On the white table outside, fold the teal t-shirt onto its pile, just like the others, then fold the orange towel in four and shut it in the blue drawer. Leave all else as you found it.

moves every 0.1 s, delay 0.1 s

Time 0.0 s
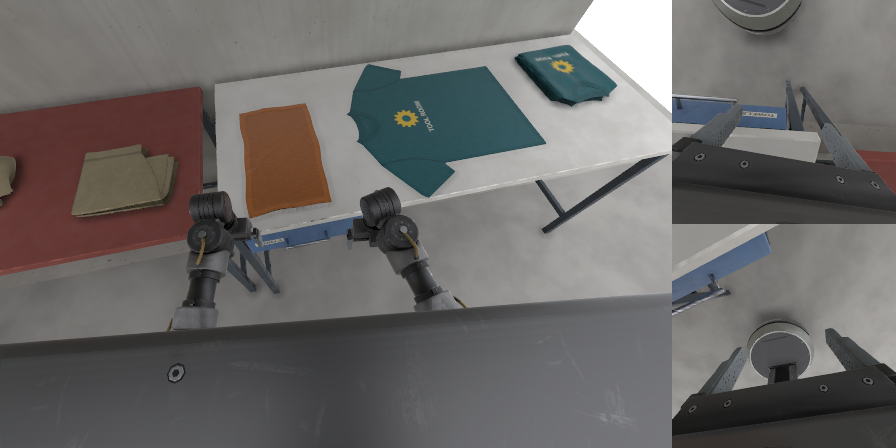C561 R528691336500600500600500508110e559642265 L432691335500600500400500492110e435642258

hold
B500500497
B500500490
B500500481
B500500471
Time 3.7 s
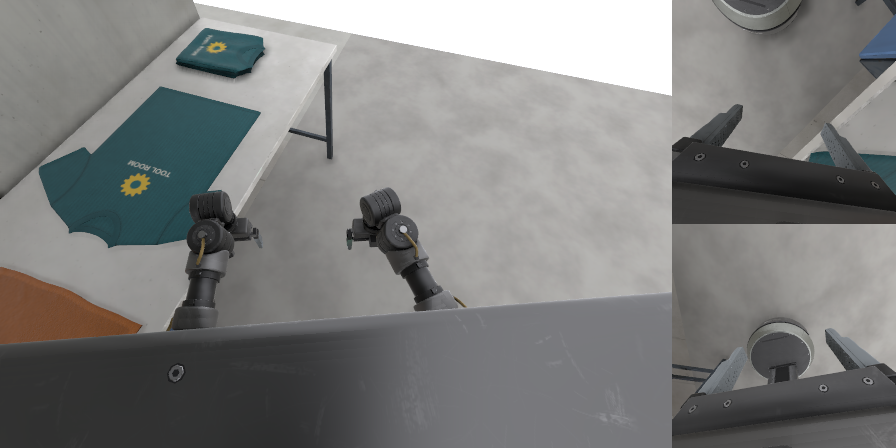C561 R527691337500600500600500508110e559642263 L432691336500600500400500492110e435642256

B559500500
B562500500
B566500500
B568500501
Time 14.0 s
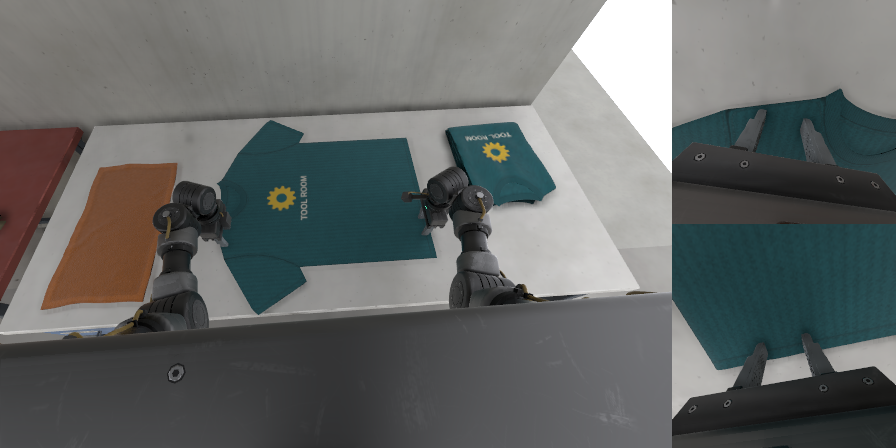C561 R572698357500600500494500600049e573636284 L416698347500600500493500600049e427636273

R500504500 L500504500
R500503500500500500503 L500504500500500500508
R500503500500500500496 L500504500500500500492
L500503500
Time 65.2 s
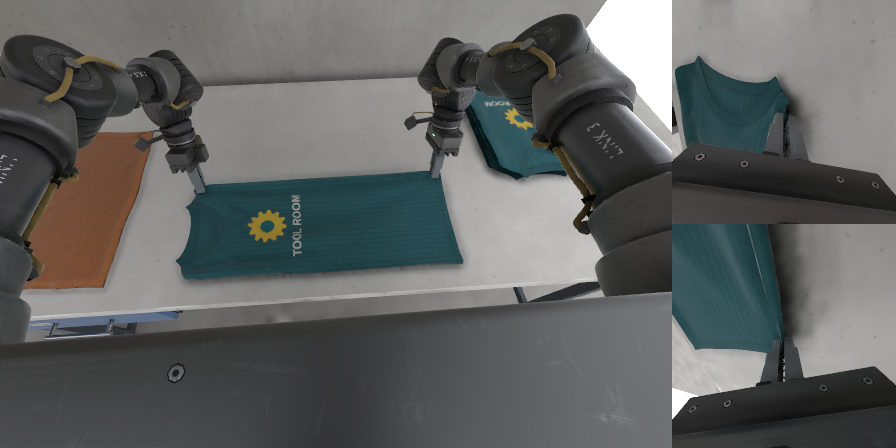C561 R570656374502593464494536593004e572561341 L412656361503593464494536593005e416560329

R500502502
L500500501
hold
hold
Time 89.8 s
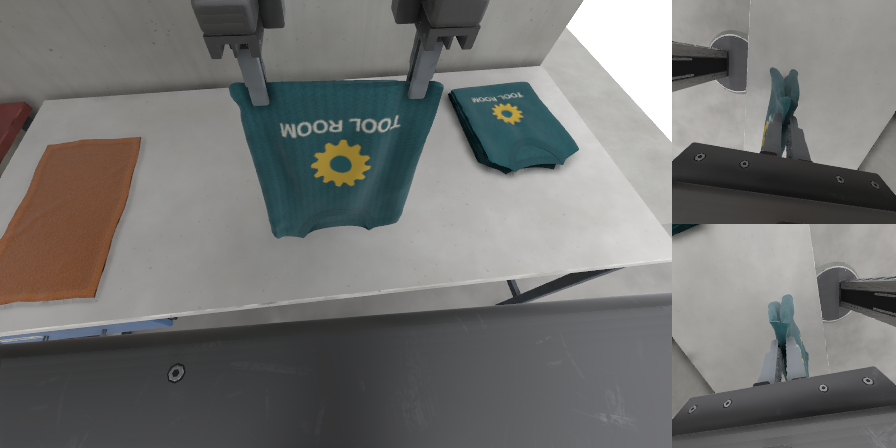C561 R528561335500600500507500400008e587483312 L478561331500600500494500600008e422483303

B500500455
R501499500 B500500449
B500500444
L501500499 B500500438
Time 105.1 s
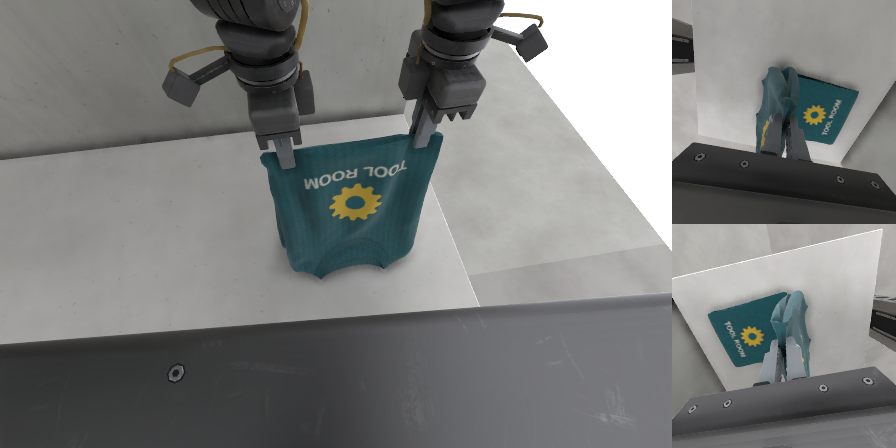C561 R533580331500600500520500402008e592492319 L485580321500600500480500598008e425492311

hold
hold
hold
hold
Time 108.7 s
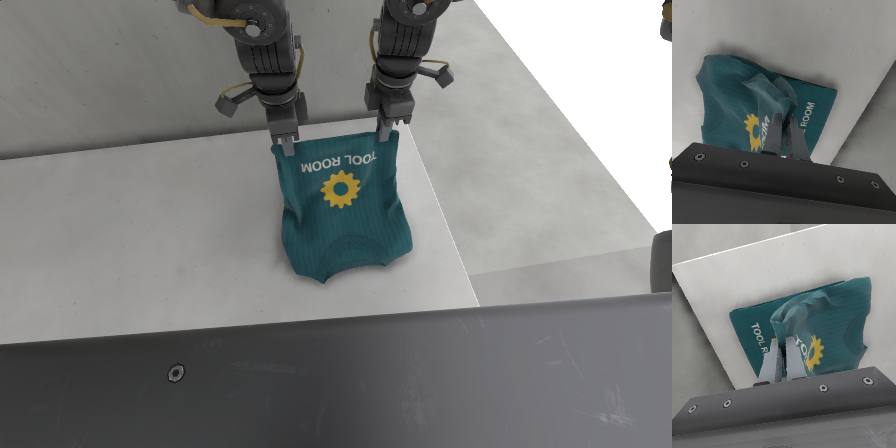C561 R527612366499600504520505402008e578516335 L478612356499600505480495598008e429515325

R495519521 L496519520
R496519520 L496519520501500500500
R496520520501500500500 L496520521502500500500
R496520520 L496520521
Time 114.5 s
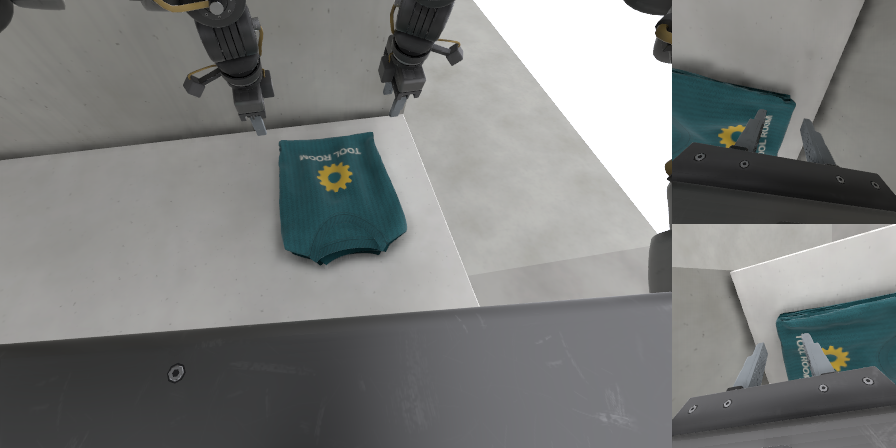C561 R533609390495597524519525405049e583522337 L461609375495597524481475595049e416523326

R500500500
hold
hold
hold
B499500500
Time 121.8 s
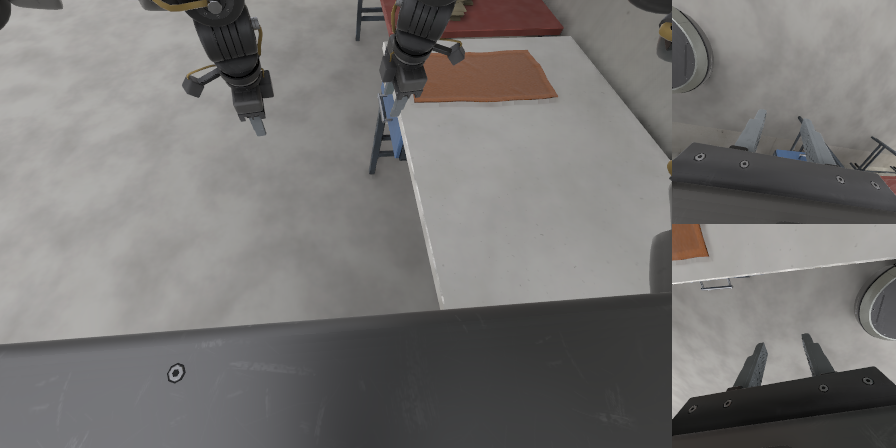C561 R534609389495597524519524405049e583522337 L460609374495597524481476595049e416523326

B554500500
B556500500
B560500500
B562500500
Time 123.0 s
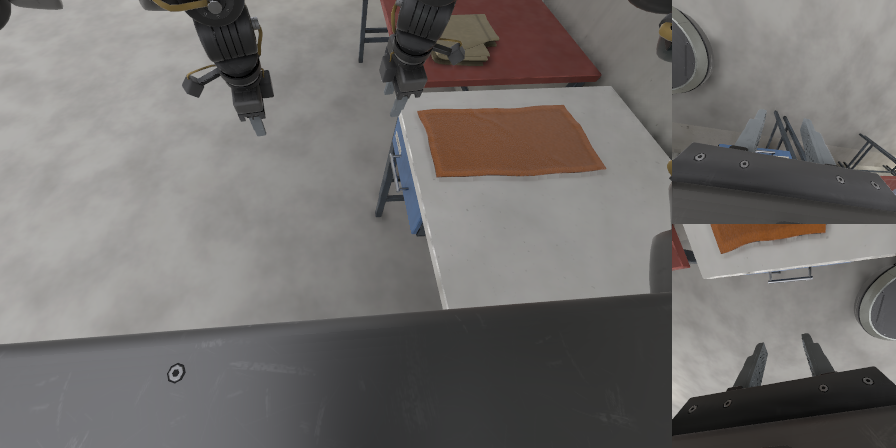C561 R534609389495597524519525405049e583522337 L460609374495597524481476595049e416523326

B572500500
B572500499
B572500499
B572500500
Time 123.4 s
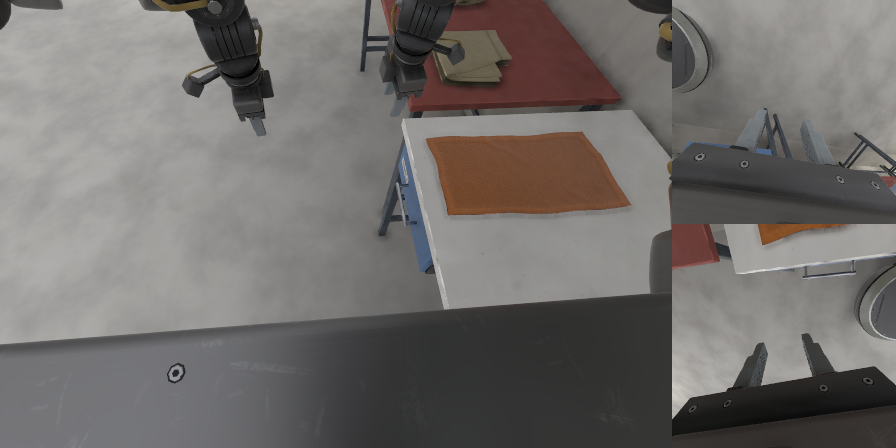C561 R534609389495597524519524405049e583522337 L460609374495597524481476595049e416523326

B572500500
B570500500
B569500499
B568500499
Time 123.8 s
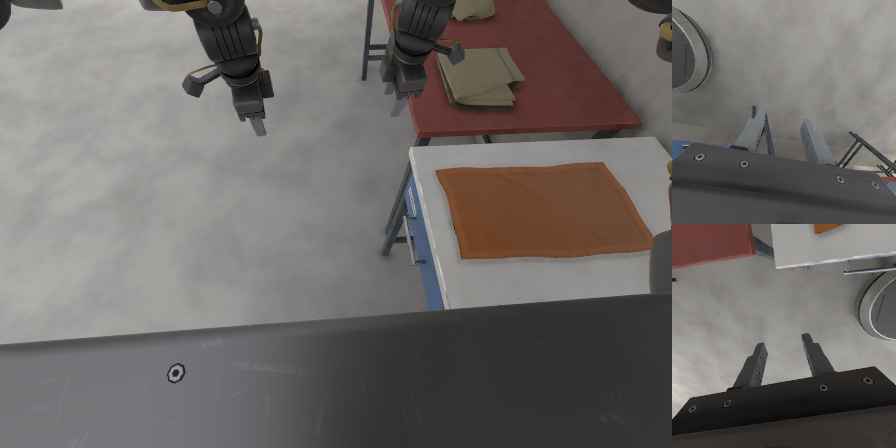C561 R534609389495597524519524405049e583522336 L460610374495597523481476595049e416523325

B566500500
B565500500
B564500500
B563500500
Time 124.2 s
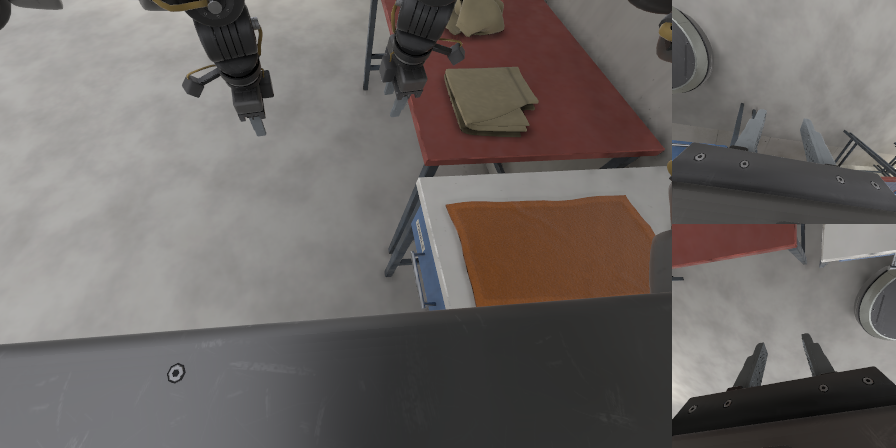C561 R534609389495597524519524405049e583522340 L460609374495597523481476595049e416523329

B560500500
B558500499
B554500499
B552500500
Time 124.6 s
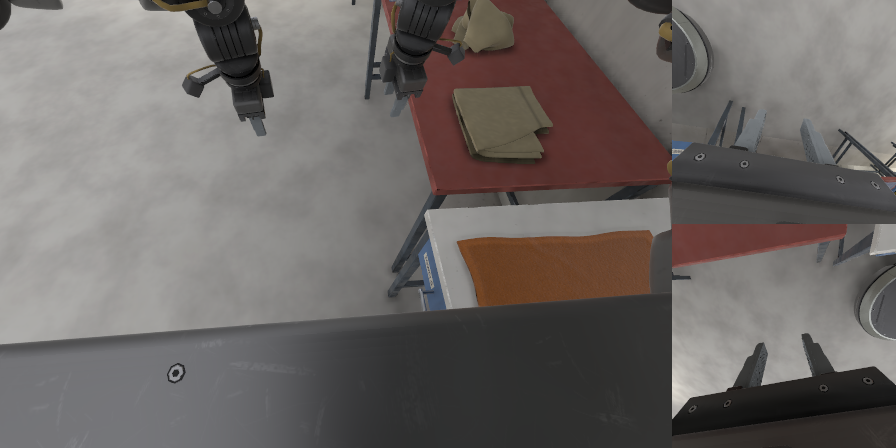C561 R534609389495597524519524405049e583522336 L460610374495597523481476595049e416523325

B550500500
B547500500
B544500500
B541500500
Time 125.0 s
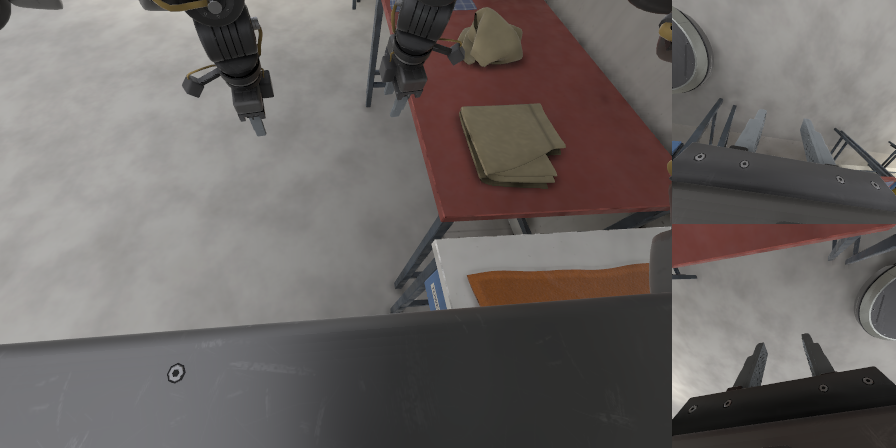C561 R534609389495597524519524405049e583522336 L460609374495597523481476595049e416523325

B537500499
B534500499
B530500500
B527500500
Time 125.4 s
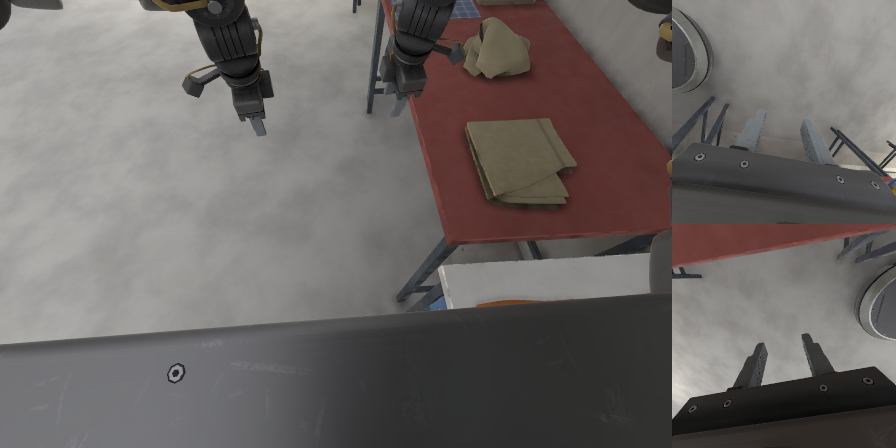C561 R534609389495597524519524405049e583522338 L460609374495597523481476595049e416523327

B523500500
B519500500
B515500500
B511500500
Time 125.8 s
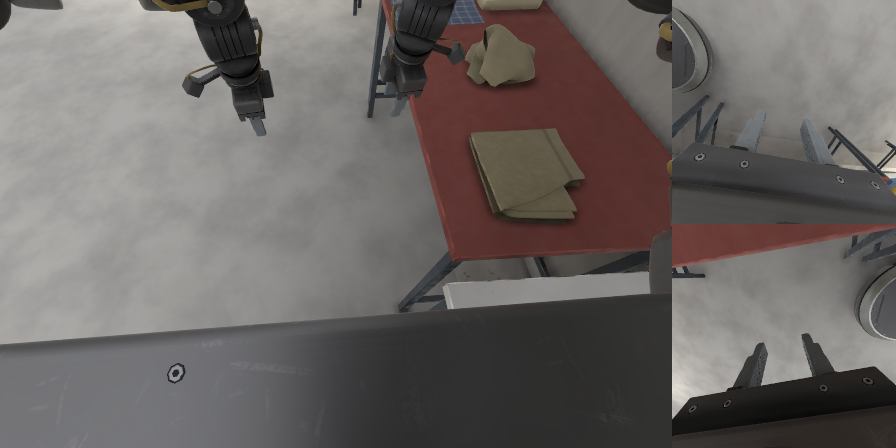C561 R534609389495597524519524405049e583522336 L460610374495597523481476595049e416523325

L500499499 B508500500
hold
B501500498
B500500493
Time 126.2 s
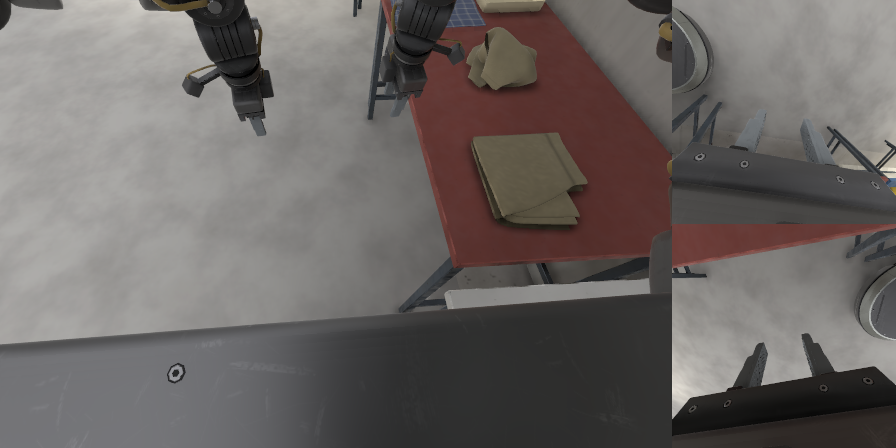C561 R534609389495597524519524405049e583522336 L460609374495597523481476595049e416523325

B500500486
B499500478
R502501500 L502500501 B500500471
B500500465
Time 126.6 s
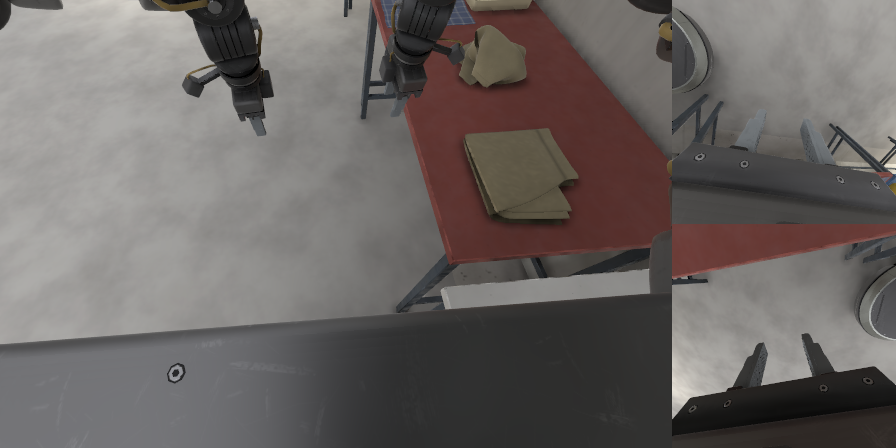C561 R534609389495597524519524405049e583522337 L461609374496597524481476595049e416523326

R502500500 B500500459
B500500454
B500500447
B500500442
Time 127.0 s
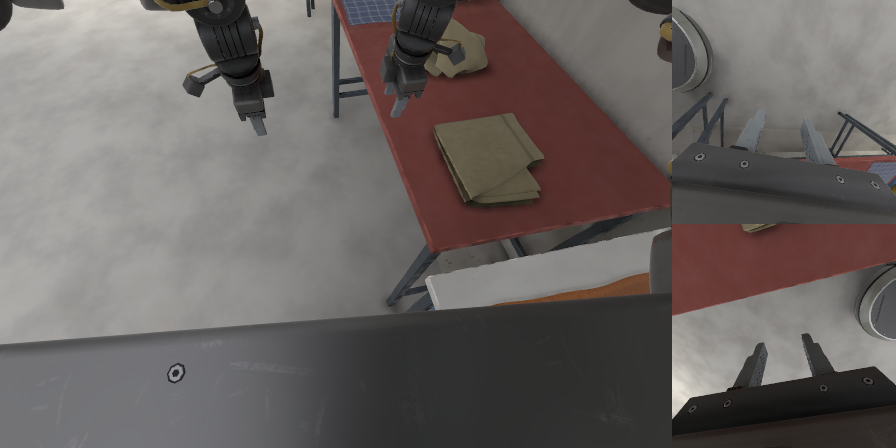C561 R534609389495597524519524405049e584522336 L461609374496597523481476595049e416523326

L502500500 B500500437
R502500499 B500500433
B500500428
B500500425
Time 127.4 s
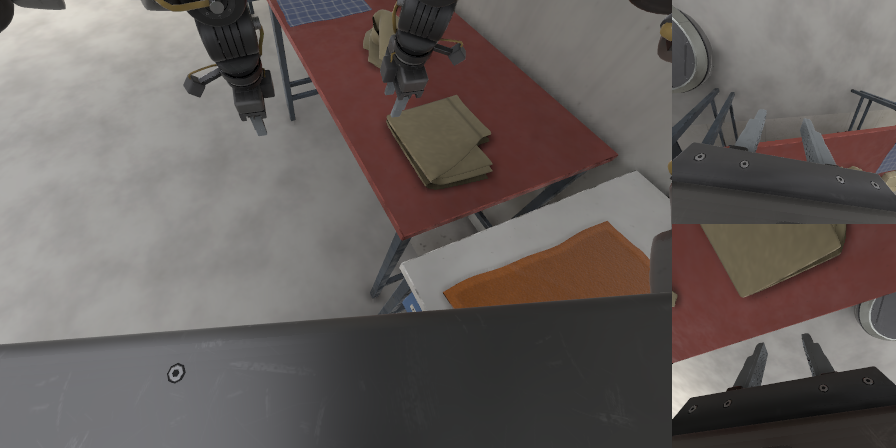C561 R534609389495597524519524405049e584522336 L461610374496597523481476595049e417523326

L501499499 B500500423
B500500421
B500500418
B500500416
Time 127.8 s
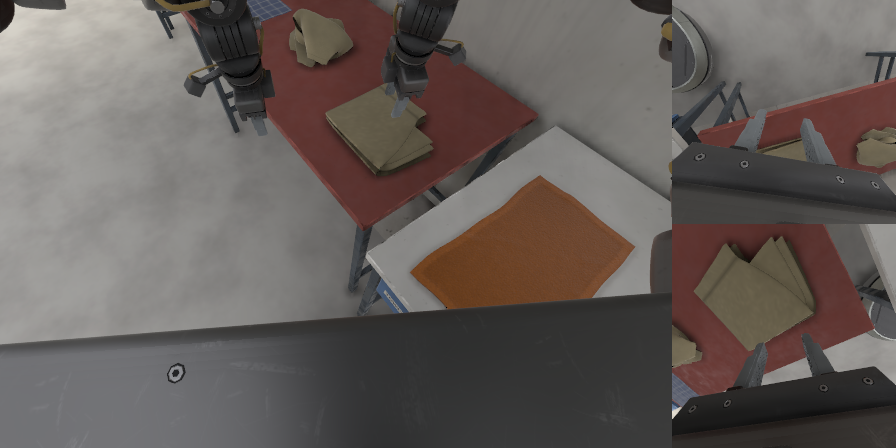C561 R535609389495597524519524405049e587522334 L461609374495597523481476595049e420523328

B500500417
B500500414
R500499499 B500500415
B500500416
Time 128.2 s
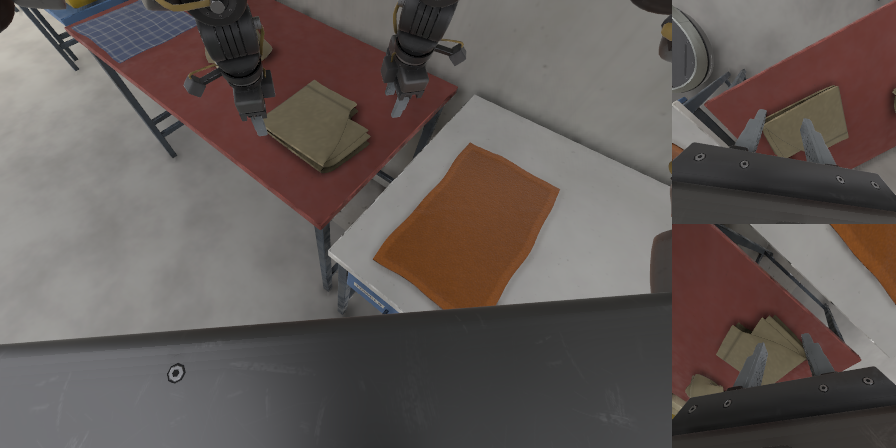C561 R535609389495597524519524405049e587522334 L461609374495597523481476595049e420523328

B500500419
B500500419
B500500422
B500500425
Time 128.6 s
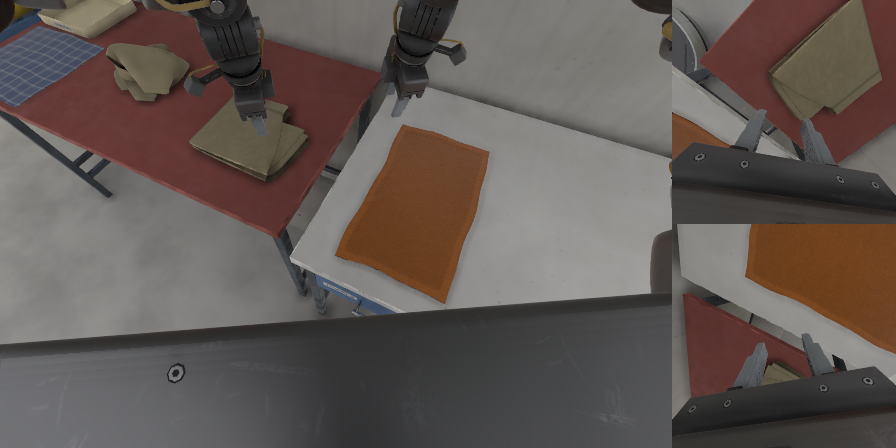C561 R535609389495597524519524405049e584522336 L461609374495597523481476595049e417523326

B500500430
B500500433
B500500438
B500500443
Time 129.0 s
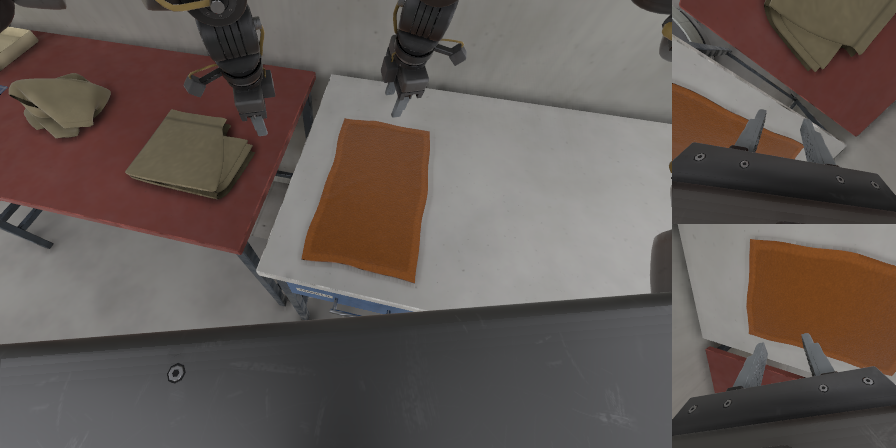C561 R535609389495597524519524405049e584522336 L461609374495597523481476595049e416523326

R499500500 L499500499 B500500449
B500500455
L498500500 B500500459
R499499500 B500500466
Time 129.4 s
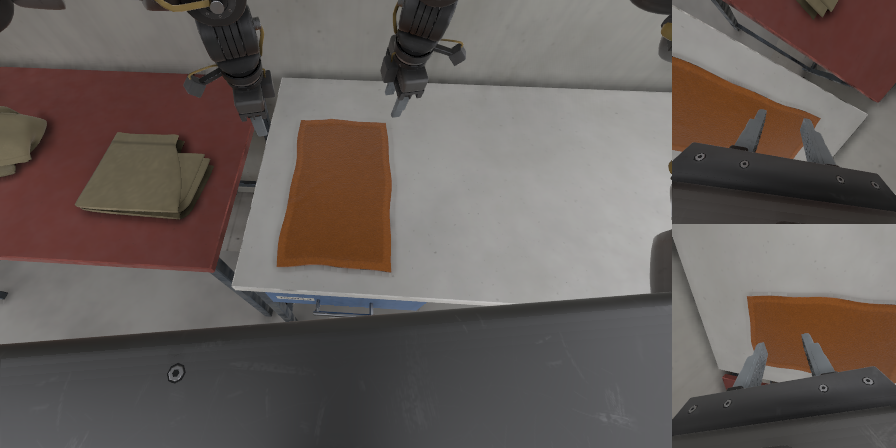C561 R534609389495597524519524405049e584522336 L461609374495597523481476595049e416523326

R499499500 B500500473
L499500499 B500500479
B500500486
R498500500 L498499499 B500500493
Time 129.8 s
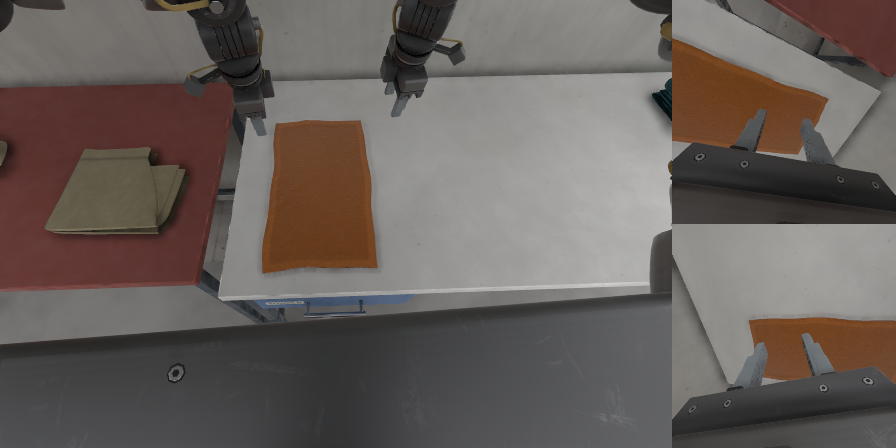C561 R534609389495597524519524405049e584522336 L461609374495597523481476595049e417523326

hold
L499500500
hold
hold
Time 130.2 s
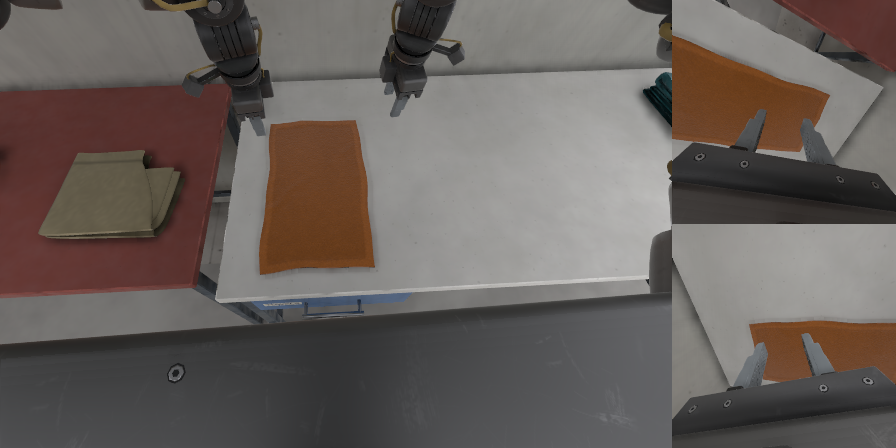C561 R534609389495597524519524405049e583522337 L460609374495597523481476595049e416523326

hold
R499503498 L500503499
R497508497499501500500 L500508499499501500500
R495513495498501500500 L499513498498501500500
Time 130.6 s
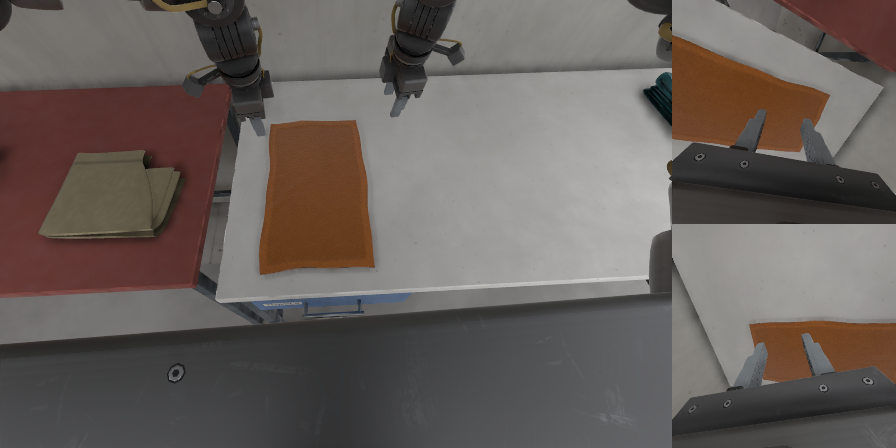C561 R534610389495597524519524405049e583522337 L460610374495597524481476595049e416523326

R495516495497501500500 L500516498498501500500
R494521493497502499500 L500521497497502499500
R492524491497502499500 L501524497496502499500
R490528489496502499500 L500528496496502499500
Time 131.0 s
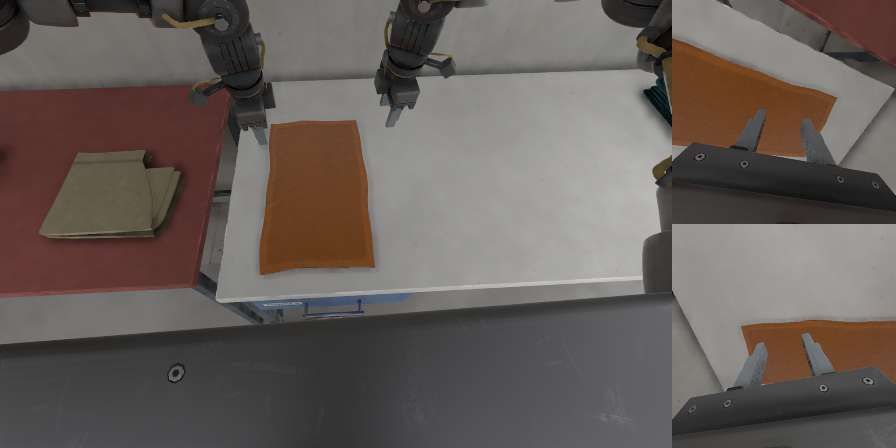C561 R532615387495598521518521404049e581526338 L460615373496598521483479596049e416528327

R489531488496503500500 L500531496496503500500
R489534487495503500500 L500534495496503500500
R489534488495503499500 L500533496496502499500
R489533488495503499500 L500533495495502499500e504520503
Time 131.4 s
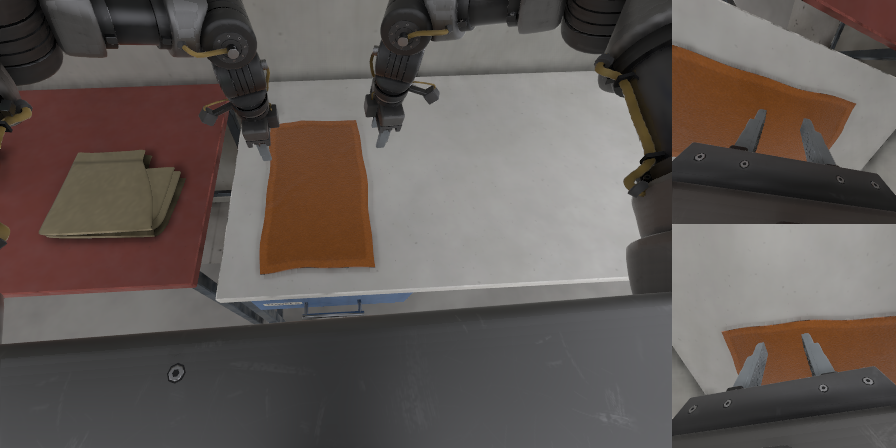C561 R528627382497599515514516402049e576535341 L461627372497599515486485598049e417537329

R489532487496503499500 L499532495495503499500e508518503
R489533487496502500500 L499533495496503500500e506520503
R489533487496502500500 L500533496496503500500
R490531488496503499500 L501531496496502499500
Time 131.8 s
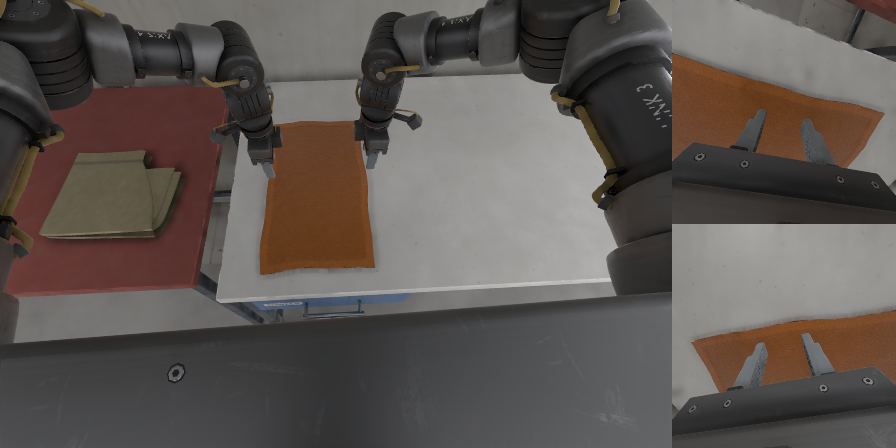C561 R523644377499600508510508401049e569545342 L460644370499600508490492599049e419546330

R491527490496502499500 L500526496496502499500
R493522492497502500500 L499521496497502500500
R494518493497501500500 L500518497498502500500
R496513495498501500500 L501513498
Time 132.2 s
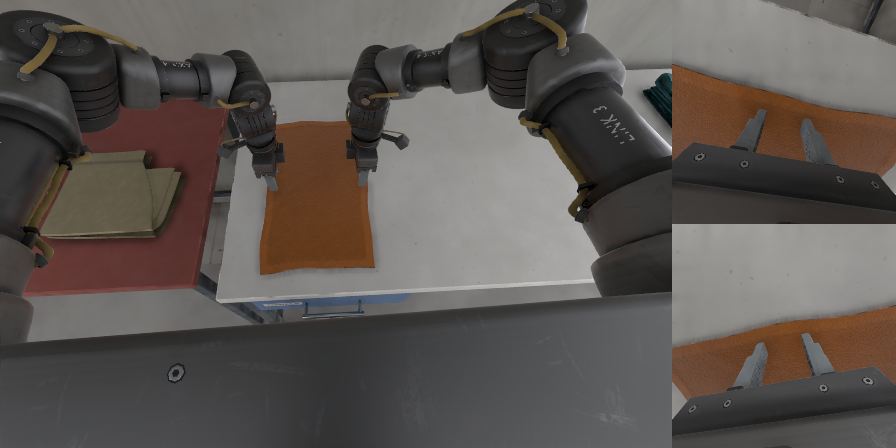C561 R519655372500600502507502400049e563554342 L460655368500600502493498600049e422554330

R497510496499501500500 L500510498499500500500
L499505500499500500500
L500502500
hold
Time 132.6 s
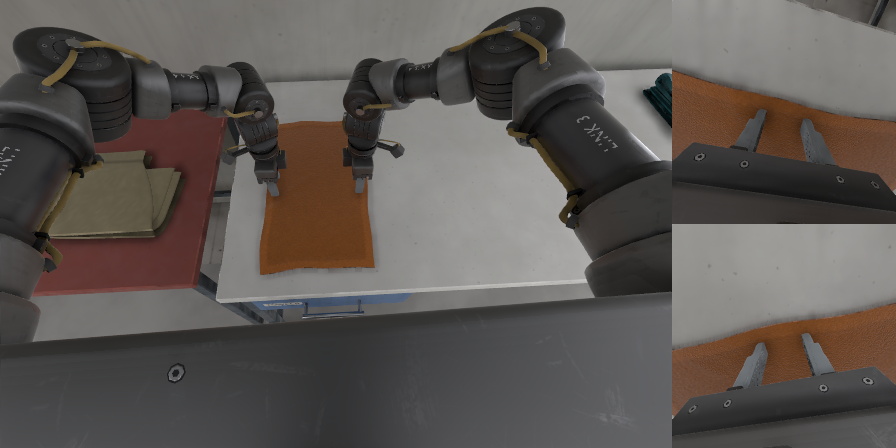C561 R518660371500600500506500400049e561558341 L460660368500600500494500600049e424557330

R500500500
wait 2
R500501500 L500501500
R500502500 L500503500
R500503500 L500503500
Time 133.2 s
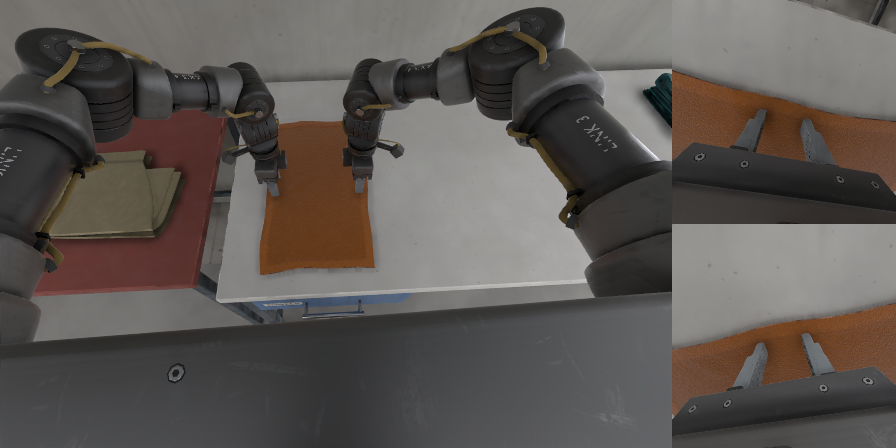C561 R518660371500600500506500400049e561558341 L460660368500600500494500600049e424558331

R500503500 L500503500
R500503499 L500503499
R500503499 L500503499500500500497
R500503499500500500497 L500503500500500500509
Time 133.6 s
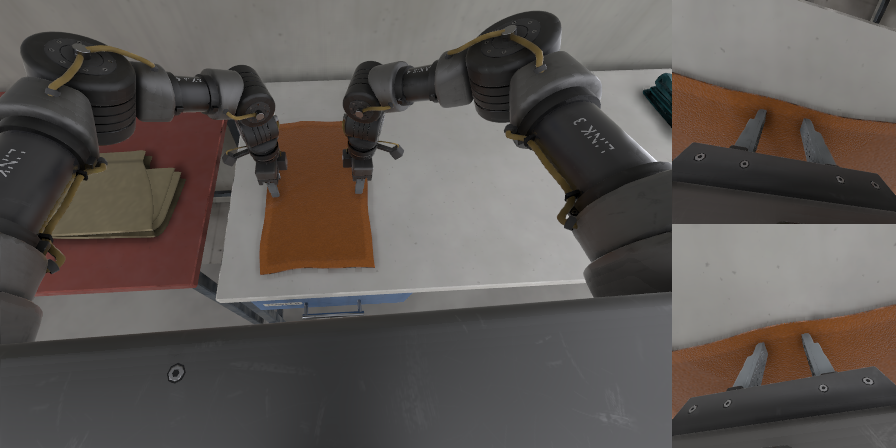C561 R518661371500600500506500400049e561559341 L460661368500600500494500600049e424559330

R500504500500500500491 L500504500500500500492
hold
R500503500 L500503500
R500503500499500500503 L500503500
